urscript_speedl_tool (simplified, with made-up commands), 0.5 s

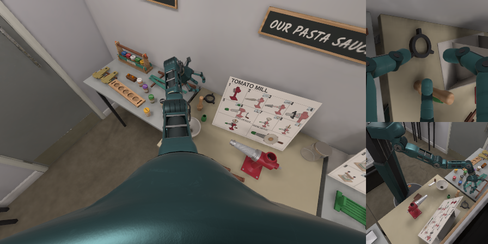R 94 596 613, 74 67 3, 37 -37 -85, 52, tips 0 -34 152, 30 17 152, -30 17 152. Base. Camera 721, 0 86 51, 100 0 0

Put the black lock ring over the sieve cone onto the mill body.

speedl(in_tool([-0.052, -0.030, 0.055, 0.00, 0.00, 0.00]), a=5)
rq_move(166)
set_thumb([0.000, 0.000, 0.000])
set_index([0.000, 0.000, 0.000])
set_middle([0.000, 0.000, 0.000])
set_base([0.000, 0.000, 0.000])
